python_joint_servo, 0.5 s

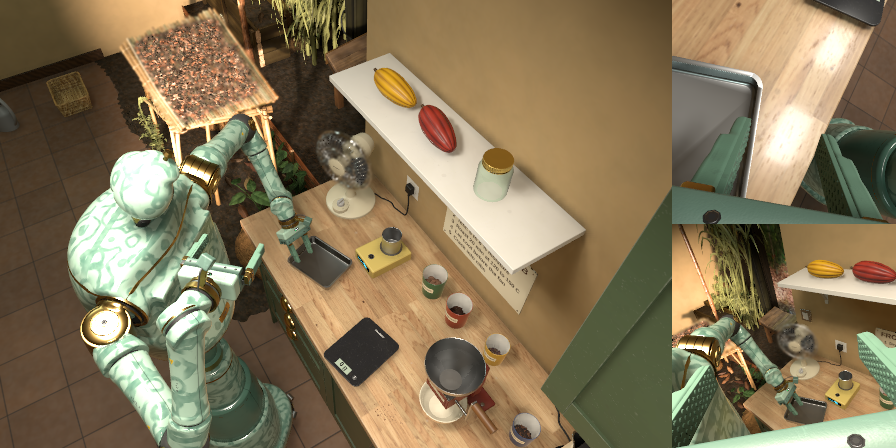R joints 81 36 -18 117 -86 86 -23, 285 -84 895, -1 98 -21, 100 1 3, 110. L joints -18 78 -46 101 -77 2 -44, 228 405 181, 41 -34 -85, -47 -88 12, 52. Torso joints 722. Camera 685 -661 1787, -18 60 -78, 97 26 -3
right.servo_j([1.407, 0.624, -0.317, 2.041, -1.500, 1.506, -0.406])
right.gripper.move(0.110)
left.servo_j([-0.320, 1.363, -0.798, 1.757, -1.336, 0.044, -0.771])
left.gripper.move(0.052)
torso.move(0.722)

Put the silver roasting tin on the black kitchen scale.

right.servo_j([1.400, 0.626, -0.315, 2.046, -1.500, 1.504, -0.407])
left.servo_j([-0.202, 1.219, -1.071, 1.524, -1.440, -0.195, -0.615])
torso.move(0.724)
